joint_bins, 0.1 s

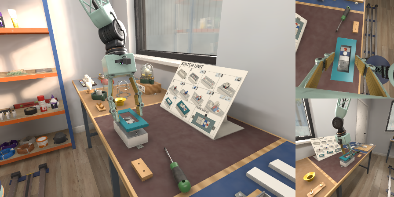R joints -1 29 123 -37 34 -57, 645 -105 102, -1 -34 -94, -100 1 0, 88. Torso joints 92. Base. Camera 412 -710 390, 45 83 -33, 87 -48 -3

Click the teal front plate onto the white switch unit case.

128 130 128 127 127 131 109 128 128 128 128
